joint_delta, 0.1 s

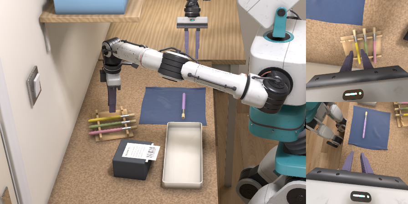R joints 118 59 -116 94 -52 81 -76, 445 -248 121, -12 41 -91, 96 27 0, 28. L joints 107 11 -123 48 120 -75 59, 645 147 78, 11 -3 -99, -49 86 -8, 30. Torso joints 267. Base. Camera -98 1606 1133, 31 -78 -54, -94 -34 -4

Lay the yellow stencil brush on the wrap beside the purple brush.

R500500500499500500500500 L500502500501498504504500 B500500500
